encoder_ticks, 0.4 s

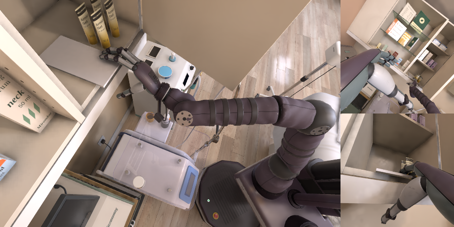R joints 8 10 -20 85 28 -37 -19, 621 -697 1311, 77 -53 -34, 1 -52 85, 114, tips 15 -25 137, 21 110 140, 4 116 140, -12 114 135, -28 115 116. L joints -54 -35 -9 106 12 33 46, 337 76 1516, -2 -99 -11, -96 5 -26, 114, tips 15 24 137, 21 -109 141, 4 -109 141, -13 -110 136, -28 -111 118. Torso joints 495. Camera 630 -352 1745, -27 -34 -90, -91 41 11
2136,2160,1820,3018,2369,1629,1832,114,15,-25,137,21,110,140,4,116,140,-12,114,135,-28,115,116,1433,1649,1949,3253,2188,2420,2566,114,15,24,137,21,-109,141,4,-109,141,-13,-110,136,-28,-111,118,495

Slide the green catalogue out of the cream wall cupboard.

2121,2142,1826,3053,2390,1612,1814,107,15,-24,137,21,109,141,3,100,142,-12,106,136,-27,106,121,1433,1650,1950,3250,2188,2421,2567,114,15,24,137,21,-109,141,4,-109,141,-13,-110,136,-28,-111,118,494
